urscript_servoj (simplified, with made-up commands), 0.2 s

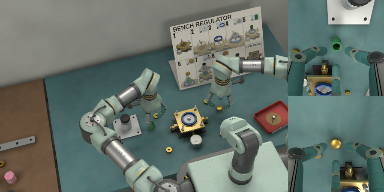R joints 94 32 -101 95 -117 97 63, 522 -153 55, 0 0 -100, -87 50 0, 41, tips 0 -28 147, 25 14 147, -25 14 147. L joints 91 32 -92 96 -124 108 59, 520 149 81, 0 0 -100, 87 50 0, 41, tips 0 29 146, 25 -14 146, -25 -14 146. Torso joints 296. Base. Camera -473 340 1523, 61 -10 -79, -25 -96 -7
right: servoj([1.6369, 0.5567, -1.7592, 1.6639, -2.0468, 1.6930, 1.1047])
right: rq_move(181)
right: set_thumb([0.000, -0.028, 0.147])
right: set_index([0.025, 0.014, 0.147])
right: set_middle([-0.025, 0.014, 0.147])
left: servoj([1.5876, 0.5598, -1.5982, 1.6713, -2.1582, 1.8775, 1.0364])
left: rq_move(181)
left: set_thumb([0.000, 0.029, 0.146])
left: set_index([0.025, -0.014, 0.146])
left: set_middle([-0.025, -0.014, 0.146])
set_torso([0.296])
set_base([0.000, 0.000, 0.0000])

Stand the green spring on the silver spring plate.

right: set_thumb([0.000, -0.028, 0.146])
right: set_index([0.024, 0.015, 0.147])
right: set_middle([-0.025, 0.015, 0.147])
left: servoj([1.5680, 0.5701, -1.6048, 1.6686, -2.1697, 1.8583, 1.0335])
left: rq_move(182)
left: set_thumb([0.000, 0.028, 0.146])
set_base([0.000, 0.000, 0.0001])
